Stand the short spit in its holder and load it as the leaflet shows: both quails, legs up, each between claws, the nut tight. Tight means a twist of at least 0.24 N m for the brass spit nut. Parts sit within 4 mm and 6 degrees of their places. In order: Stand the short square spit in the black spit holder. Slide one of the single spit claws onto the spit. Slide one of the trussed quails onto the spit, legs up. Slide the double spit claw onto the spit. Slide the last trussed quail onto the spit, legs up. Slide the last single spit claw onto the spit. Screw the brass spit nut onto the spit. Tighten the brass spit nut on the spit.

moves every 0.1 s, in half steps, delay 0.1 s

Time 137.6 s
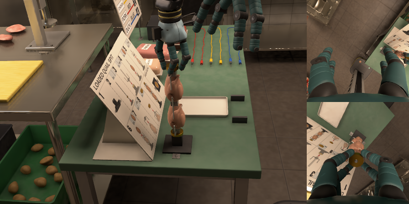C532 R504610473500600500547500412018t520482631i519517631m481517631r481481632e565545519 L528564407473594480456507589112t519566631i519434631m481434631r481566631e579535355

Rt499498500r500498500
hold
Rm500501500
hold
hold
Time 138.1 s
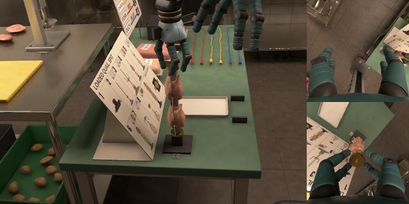C532 R504610473500600500547500412031t519476631i519523631m481523631r481477631e565545519 L528564407473594480456507589112t519566631i519434631m481434631r481566631e579535355

hold
hold
hold
hold
Rt500508500i500492500m500493500r500508500
R503498503t500503499i500496499m500497499r500504499
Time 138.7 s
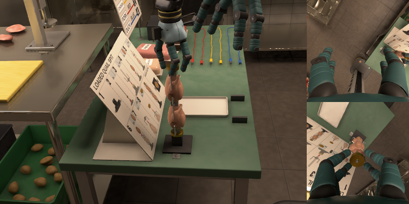C532 R504610473500600500547500412031t519476631i519523631m481523631r481477631e565545519 L528564407473594480456507589112t519566631i519434631m481434631r481566631e579535355

Rt500508497i500488496m500488496r500512496
Rt500505500i500495500m500495500r500505500
Rt500503501i500497501m500498501
Rt499500500i500499500m500499500r500501500
Rt500506497i500489495m500488495r500511495
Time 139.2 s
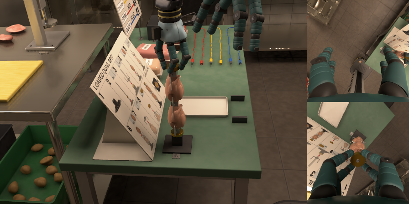C532 R504610473500600500547500412015t519484631i519515631m481516630r481485631e565545519 L528564407473594480456507589112t519566631i519434631m481434631r481566631e579535355

Rt500512494i500480490m500480490r500519490
Rt500513494i500481490m500480490r500520490
R504498505i500483492r500517492
Rm500483492
Rt499511496
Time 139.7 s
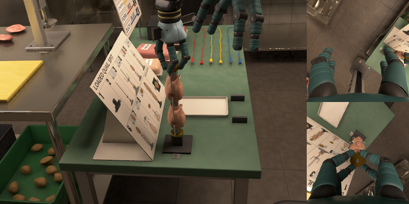C532 R504611473500600500547500412010t519486629i519511629m481513629r481488629e565545519 L528564407473594480456507589112t519566631i519434631m481434631r481566631e579535355

hold
hold
R504496502500494500500
R504496502500490500500
R504496502500486500500
R504496502500486500500
